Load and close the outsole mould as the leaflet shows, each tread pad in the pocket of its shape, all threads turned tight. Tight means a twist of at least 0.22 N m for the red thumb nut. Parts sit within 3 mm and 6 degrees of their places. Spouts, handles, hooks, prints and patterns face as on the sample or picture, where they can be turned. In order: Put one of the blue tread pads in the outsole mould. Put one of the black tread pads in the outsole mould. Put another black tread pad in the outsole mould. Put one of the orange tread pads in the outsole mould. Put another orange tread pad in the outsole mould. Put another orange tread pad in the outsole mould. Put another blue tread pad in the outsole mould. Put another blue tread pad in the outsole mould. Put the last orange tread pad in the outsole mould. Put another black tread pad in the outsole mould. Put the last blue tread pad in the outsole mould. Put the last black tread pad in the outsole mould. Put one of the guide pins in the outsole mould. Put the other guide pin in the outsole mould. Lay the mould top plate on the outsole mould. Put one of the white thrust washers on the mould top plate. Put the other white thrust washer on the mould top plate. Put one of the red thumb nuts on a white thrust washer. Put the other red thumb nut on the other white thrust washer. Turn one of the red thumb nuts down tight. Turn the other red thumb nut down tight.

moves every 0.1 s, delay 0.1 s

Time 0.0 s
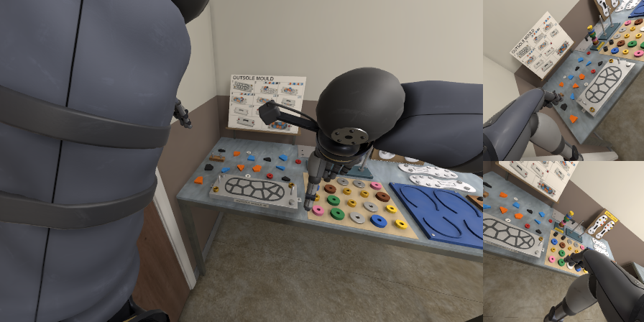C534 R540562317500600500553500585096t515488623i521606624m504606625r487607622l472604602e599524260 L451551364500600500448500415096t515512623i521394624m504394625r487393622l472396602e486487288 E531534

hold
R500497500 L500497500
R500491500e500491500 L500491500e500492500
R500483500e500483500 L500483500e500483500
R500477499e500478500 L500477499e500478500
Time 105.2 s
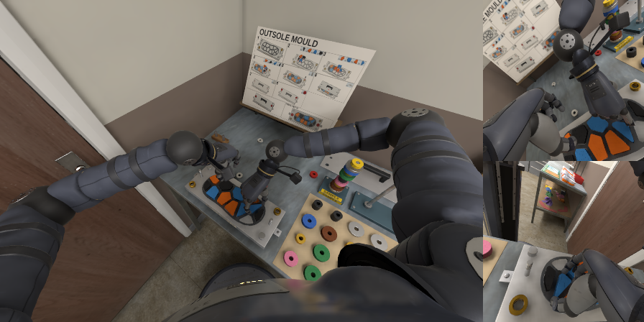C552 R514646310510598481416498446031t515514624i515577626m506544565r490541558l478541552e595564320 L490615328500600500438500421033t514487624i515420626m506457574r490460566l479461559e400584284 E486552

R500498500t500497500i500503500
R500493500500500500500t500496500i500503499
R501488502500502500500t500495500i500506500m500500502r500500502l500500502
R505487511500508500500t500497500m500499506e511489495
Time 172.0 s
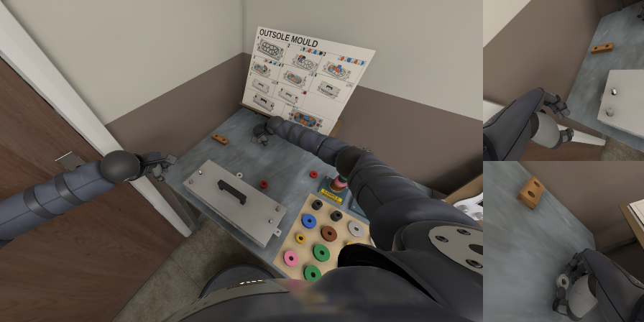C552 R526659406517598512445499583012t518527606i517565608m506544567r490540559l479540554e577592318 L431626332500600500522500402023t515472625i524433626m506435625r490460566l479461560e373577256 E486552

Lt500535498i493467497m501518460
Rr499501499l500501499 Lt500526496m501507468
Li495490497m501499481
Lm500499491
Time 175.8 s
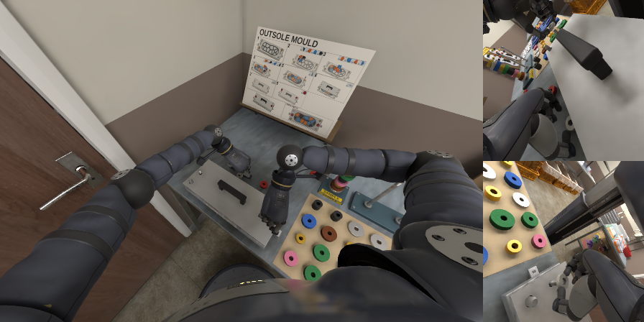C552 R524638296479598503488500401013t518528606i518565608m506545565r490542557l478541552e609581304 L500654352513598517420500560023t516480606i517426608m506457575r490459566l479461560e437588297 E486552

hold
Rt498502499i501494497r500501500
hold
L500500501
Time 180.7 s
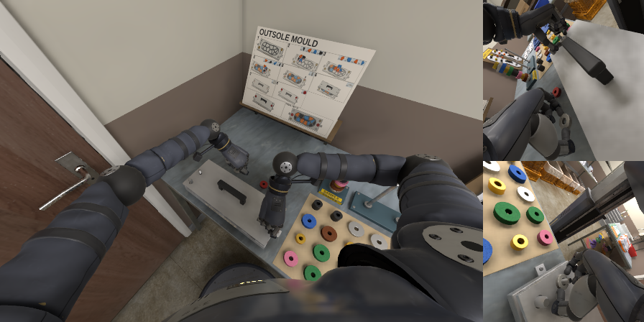C552 R524645296482598503489501401018t518523607i518568607m506545565r490542557l478541552e607584304 L497646352512598517420500559013t517476606i518438608m506456566r490458559l479459553e433585297 E486552

R499481500500501496500i499505500m500499507r500500504 L457469494e456484494
R498476500499500494500m500500506r500498506l501498505 L449479493
R498470500498500492500m500500505r500498504 L446491492i501504498m500500501
R498472501499500490500r500498503 L450499492
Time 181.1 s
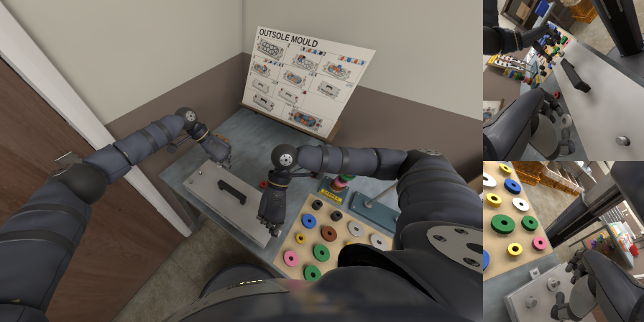C552 R524636296488599502488501401025t517519607i516574607m506544572r490541563l478539557e606582307 L479634349512598517419500559013t517476606i518438608m506456567r490458560l478460554e415579295 E486552

R498482500499500490500r500500502l500500501 L457502494t500498500i501505498m500500499r500500499
R499492500499500493500 L468505496t499499500i500504499m500500499
R500497500e495496505 L479509497r499500500
L490508498m500500501r500500501
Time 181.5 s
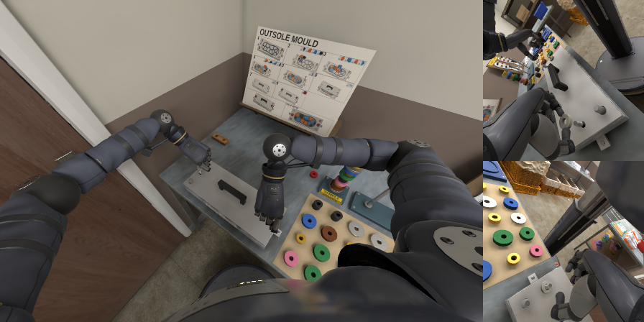C552 R524629296500600501488501401025t517519607i516574607m506544574r490540566l478539559e601580312 L462636347513598517420500559013t517476607i518439608m506456567r490458559l478460554e403580288 E486552

R501500500 L496504500i501504498
hold
hold
hold
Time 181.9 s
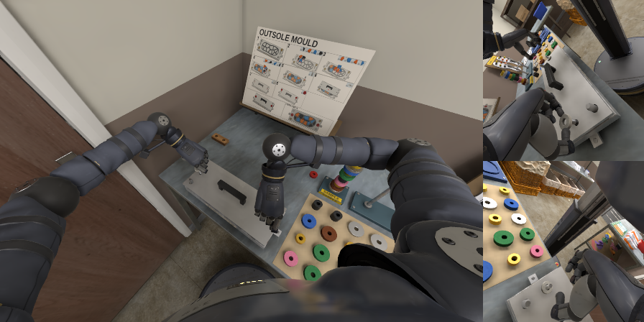C552 R524629296500600501488501401025t517519607i516574607m506544574r490541566l478539559e600579312 L460638347513598517420500559013t516476607i518439608m506456568r490459560l478460554e402581287 E486552

L502501499499500503500
L504502499498500505500
L504503500
L502504500
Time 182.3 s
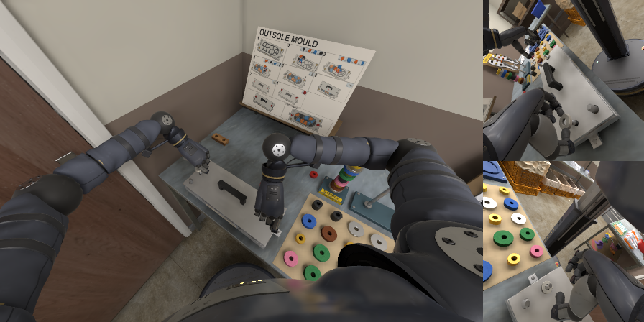C552 R524629297500600501488501401025t517519607i516574607m506544574r490541566l478539559e600579312 L461638347508598515420498559013t516476607i518439608m506456568r490459560l478460554e403580288 E486552

L500506499
L499508499
L499510500e502501501
L500512500
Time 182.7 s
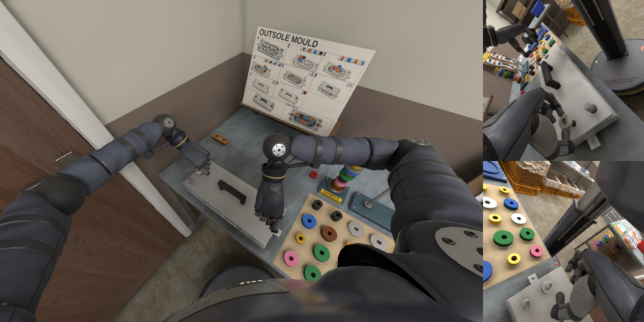C552 R524629297500600501488501401025t517519607i516574607m506544574r490541566l478539559e600579312 L461641346508599515420498559013t516476607i518439608m506456568r490459560l478460554e404581288 E486552

L501510500
L500509500
L499506500
L500504500
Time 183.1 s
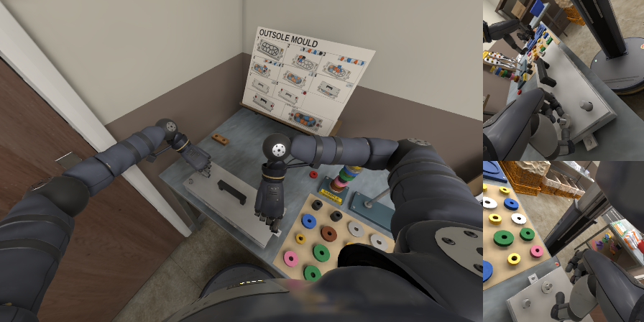C552 R524629296500600501488501401025t517519607i516574607m506544574r490541566l478539559e600579312 L461646347508599515420498559013t516476607i518439608m506456568r490459560l478460554e405582289 E486552

hold
hold
Li500502499
Lt500499500i500501500
Lt500501500i500499500
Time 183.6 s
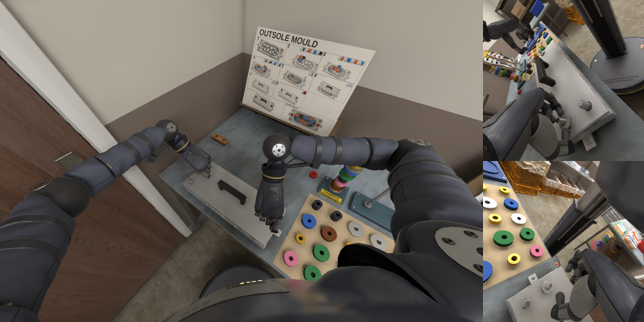C552 R524629297500600501488501401025t517519607i516574607m506544574r490541566l478539559e600579312 L461646347508599515420498559013t516476607i518439608m506456568r490459560l478460554e406583289 E486552

L500499500500499500500t500503500i500498500
L500495499500500500500t500504500i500496500
L500489500t499505500i499496500
L500480500t499505500i499489500m500500503r500500502l500500502
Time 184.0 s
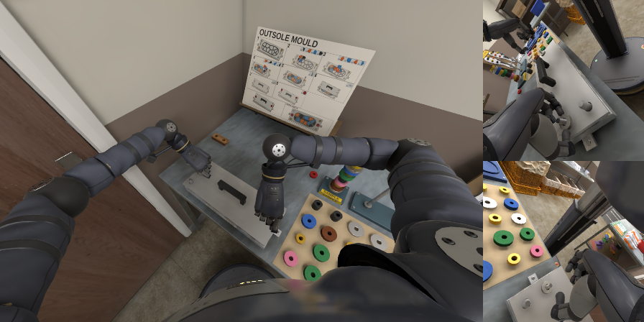C552 R524629296500600501488501401025t517519607i516574607m506544574r490541566l478539559e600579312 L461645346508599515419498559017t516479607i518437608m506456568r490459560l478460554e405583288 E486552

L500474500t500502500i499490500m500501505
L500474500t501499500r500500503
L500480500i499497500m500500503l500500502
L500489500t500498499m500500502r500500502
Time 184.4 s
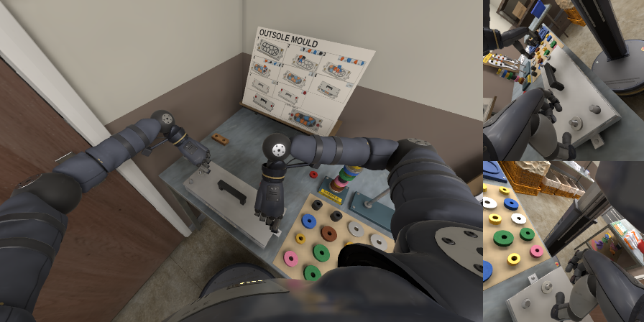C552 R524629297500600501488501401025t517519607i516574607m506544574r490541566l478539559e600579312 L461636347508598515420498559026t516482607i517426608m506457572r490459562l478460556e403579289 E486552

L500496500r500500502
Ll501500501
Lr500501501l501500501
Lr500501501
Lt501502504i500497505m500500504l500501501
Lt503509513i501487514m499495523
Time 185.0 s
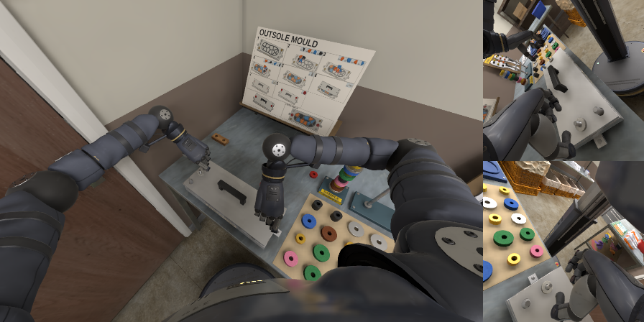C552 R524629297500600501488501401025t517519607i516574607m506544574r490541566l478539559e600579312 L461633346508599515420498559024t516480606i516425608m506457574r490459565l479460558e403578289 E486552

Lt501520517i503476516m499472544
Lt498528513i505475511m500448545
Lt498522505i506483503m501447528
Lt498513500i505493500m502461509
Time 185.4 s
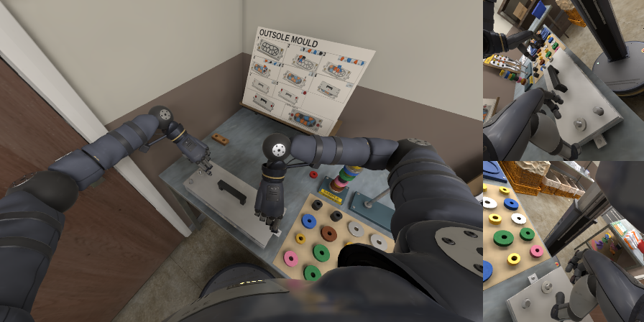C552 R524629297500600501488501401025t517519607i516574607m506544574r490541566l478539559e600579312 L461633346508599515420498559079t517504624i520398625m505422623r490460566l478461559e403578289 E486552

Lm501481501
Lm500492499
L502499500t499496501i500504501m500504499
L512496499499497500500t499487501i500512501m500511499e502496503
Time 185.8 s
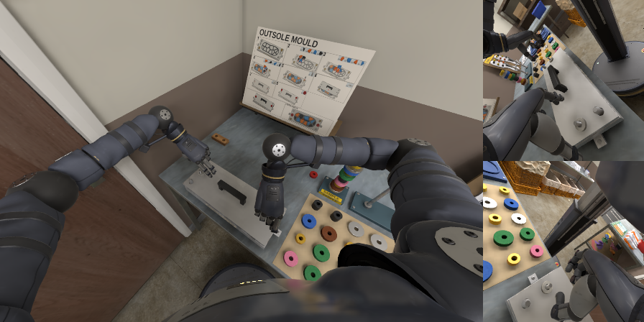C552 R524629297500600501488501401025t517519607i516574607m506544574r490541566l478539559e600579312 L461633346508599515420498559096t516512623i523395625m506394626r490460566l478461559e403578289 E486552

L525493497498494501500t500485501i500511500m500512500
L540494495497491502500t500487500m500512500
L552497494497488502500t500489500i501508499m500512500
L558500494496486501500t500487500i500512500m500512500e523501512
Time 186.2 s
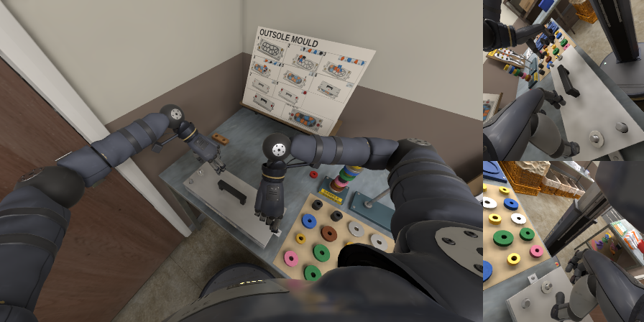C552 R524629297500600501488501401025t517519607i516574607m506544574r490541566l478539559e600579312 L474631345505599512414498551072t515496624i523408625m506409625r490460566l478461559e406577291 E486552

L559500493496486501500t500493500i500513500m500511500
L560499493496486501500t500496500i500505500m500505500
L560501493496486501500t500497500i500504500m500504500
L558509494496486500500t500498500i500501500m500501500
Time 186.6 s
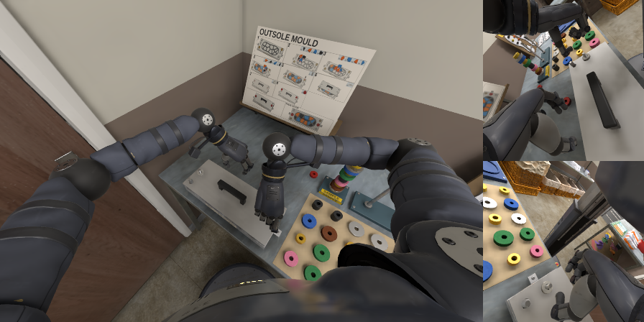C552 R524629296500600501488501401025t517519607i516574607m506544574r490541566l478539559e600579312 L499631342501600507405499532051t515487625i524420625m506420625r490460566l478461559e417577296 E486552

L555517494496487500500t500494500i500504500m500503500r500500498l501499498e538507507
L545528495496489500500t500500499i500501500m500501500r500500501l501500500e535510503
L533535496498491500500t500495500i500503500m500503500r500500499
L518534498499495499500t500501500i500499500m500499500r500500501
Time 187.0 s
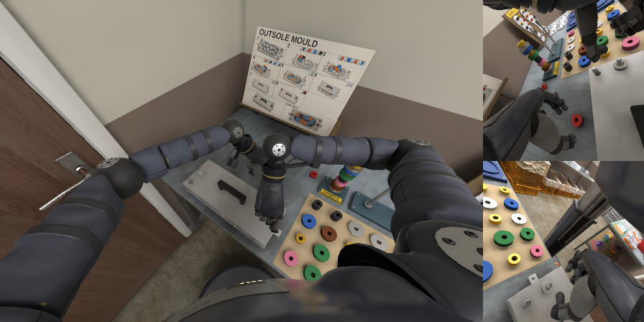C552 R524629297500600501488501401025t517519607i516574607m506544574r490541566l478539559e600579312 L521640339499600500401499515045t515483624i524423625m506423625r490460565l479461558e433580299 E486552

L507527499500498499500m500499500l500500501
L501515500i500499500r500500501
hold
Lt500501500
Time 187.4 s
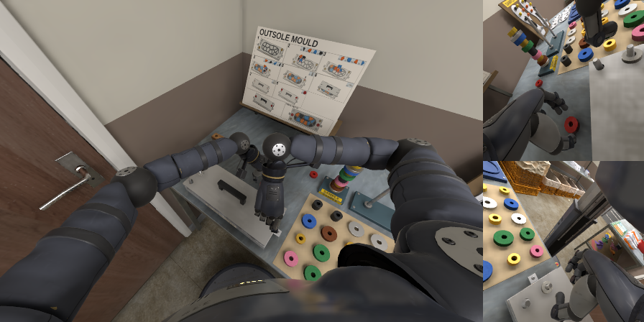C552 R524629296500600501488501401025t517519607i516574607m506544574r490541566l478539559e600579312 L524649339500600500401500511046t515483624i524422625m506422625r490460566l479461559e439586297 E486552

hold
L499501500t500496500i500504500m500504500
L499507500t500495500i500505500m500505500
L499513500t500495500i500505500
L500513499t500496500i500505500m500505500
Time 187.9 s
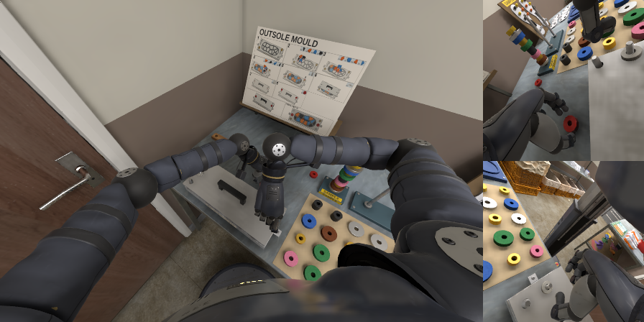C552 R524629297500600501488501401025t517519607i516574607m506544574r490541566l478539559e600579312 L524651339500600500401500511039t515480624i524426625m506426625r490460566l479461560e440587297 E486552

L500508500500499500500t500496500i500505500m500505500
Lt500496500i500505500m500505500
L500501500t500496500i500505500m500505500
Lt500496500i500505500m500505500
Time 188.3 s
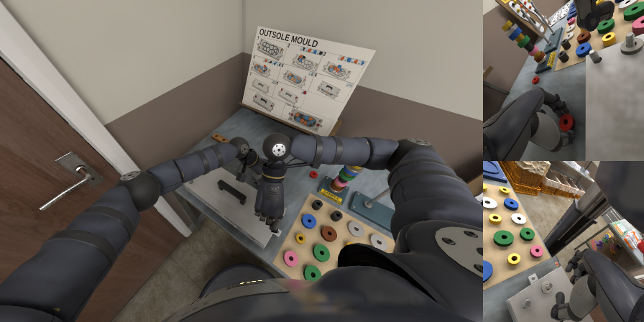C552 R524629297500600501488501401025t517519607i516574607m506544574r490541566l478539559e600579312 L524654339500600500401500510029t515476624i524432625m506431625r490460566l479461560e440589296 E486552

Lt500501500i500501500m500505500
Lt500497499i500501499m500500499
Lt501492498i500503499m500501499r500500498l500500498
Ri500500501 Lt501490498r500500497
Rt500498503i500503506m500500504 Lm500503499l501500497
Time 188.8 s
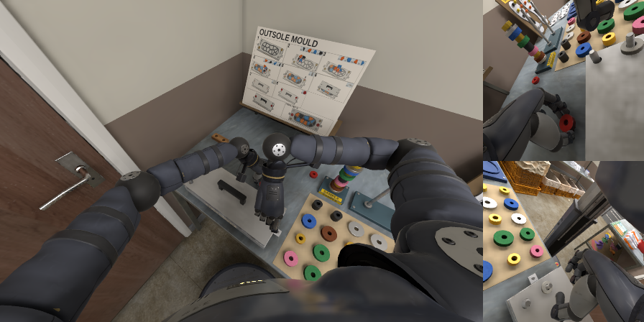C552 R524629297500600501488501401025t517519607i516574607m506544574r490541566l478539559e600579312 L524654339500600500401500511027t515476624i524433625m506433625r490460566l479461559e441589296 E486552

Rt501491512i501513515m499505523 Lt500493499i499504499r500500497
Rt500480517i503524516m499528544 Li499505499r500500497l501499497
Rt500473513i505525510m500552545
Rt500478505i506517503m501556528 Lr500500497l500500498
